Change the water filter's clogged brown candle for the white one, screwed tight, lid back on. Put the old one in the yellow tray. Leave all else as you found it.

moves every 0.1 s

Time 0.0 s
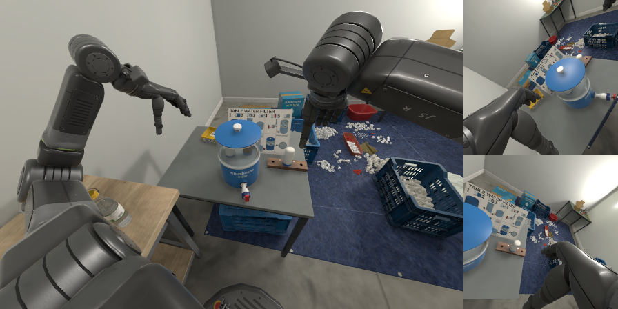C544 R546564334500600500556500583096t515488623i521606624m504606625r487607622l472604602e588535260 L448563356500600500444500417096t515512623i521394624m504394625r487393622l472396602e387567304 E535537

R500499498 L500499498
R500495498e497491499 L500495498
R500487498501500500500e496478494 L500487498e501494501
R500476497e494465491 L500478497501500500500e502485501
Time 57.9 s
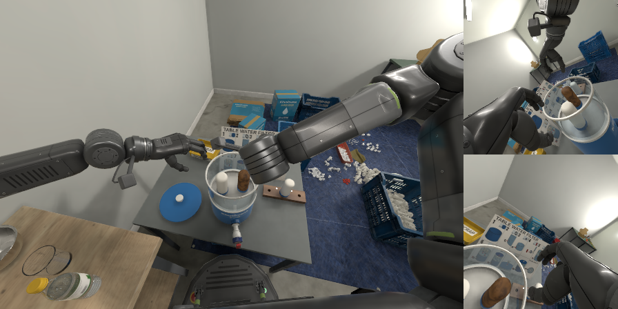C549 R523595326508598519537479591053t515513624i524580625m506581626r490540566l478539559e581524307 L470597325536592519420540455054t516488624i524419625m506419626r490460566l479461560e370554261 E496546

R511499502500530500500e469475498 L498493499494479509500
R512498502500534500500e467474496 L510493499493476509500
R514499503500537500500e469479496 L521495500492474508500
R516499504500541500500e476489499 L535496501492472507500
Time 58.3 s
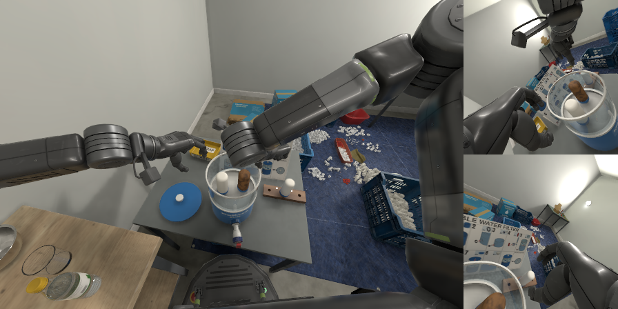C549 R528595327515598515571479567053t515513624i524580625m506581626r490540566l478539559e569514306 L470595324519597518433526431054t516488624i524419625m506419626r490460566l479461560e374549269 E496546

R518499504499545500500e479494500 L549498502492471506500
R520500504499548500500e486502503 L559499501492470505500
R520499505500549500500e495508505 L561500501492470504500
R520500504500549500500e503514507 L559501499491471503500
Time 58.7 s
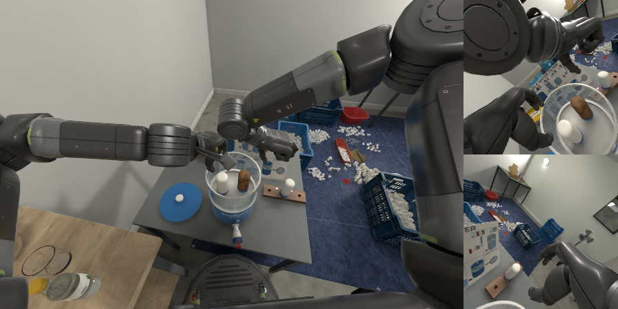C549 R536595329521598502598479505053t515513624i524580625m506581626r490540566l478539559e564514306 L491595325505599510468511406053t516488624i524419625m506419626r490460566l479461560e401545296 E496546

R520499503500549500500e508516507 L557501499491471502500
R520499503500548500500e514515505 L547505498493476502500
R520499503500548500500e517515504 L534512498495483501500
R519499503500548500500e520515503 L518515498497491500500
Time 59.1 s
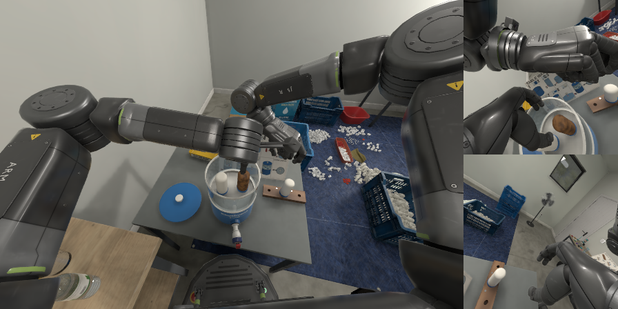C549 R543595330517598489580479443053t515513624i524580625m506581626r490540566l478539559e567520308 L509597324500600501500501400053t516488624i524419625m506419626r490460566l479461560e430544306 E496546

R518499504500549500500e527516500 L506515498499496500500
R518499503500549500500 L500509499
R520500503500549500500
R521499503500549501500
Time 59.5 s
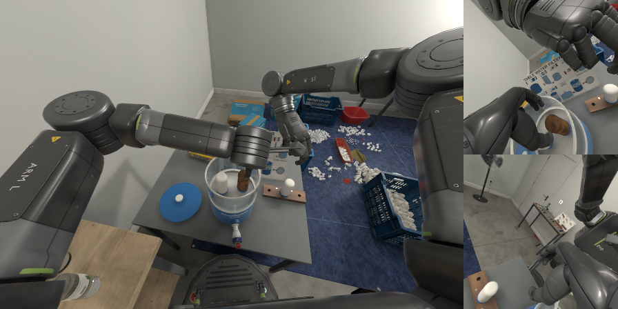C549 R550595331506598480527479406053t515513624i524580625m506581626r490540566l478539559e579525307 L511601324500600500503500400053t516488624i524419625m506419626r490460566l479461560e433547307 E496546

R520499502500548501500e542512487
R520499502500548500500e549518482
R519500501500549500500e553521477
R518507501500549500500e553523472
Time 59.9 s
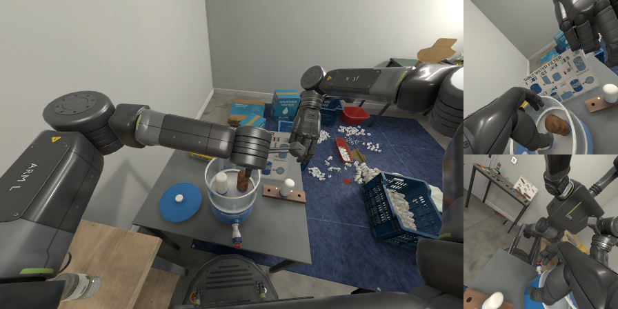C549 R557595333494598480471479406053t515513624i524580625m506581626r490540566l478539559e598532301 L511601324500600500503500400053t516488624i524419625m506419626r490460566l479461560e433547307 E496546

R516515501500547500500e550525468
R512531500500541500500
R508544499500534500500e531529475
R503553499500527500500e521528482
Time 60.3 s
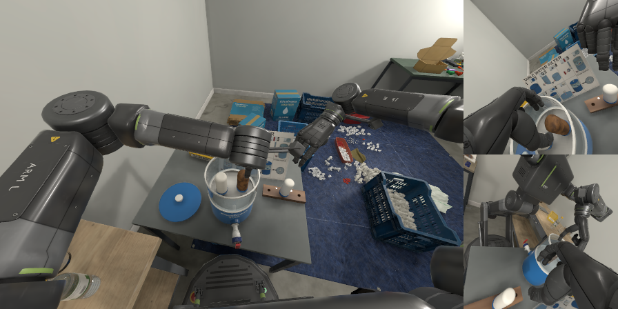C549 R562604334484598487423479440053t515513624i524580625m506581626r490540566l478539559e614541290 L511601324500600500503500400053t516488624i524419625m506419626r490460566l479461560e432547307 E496546

R501556499501522500500e514527488
R499552499501518500500
R499546498501516500500
R499534498501511500500
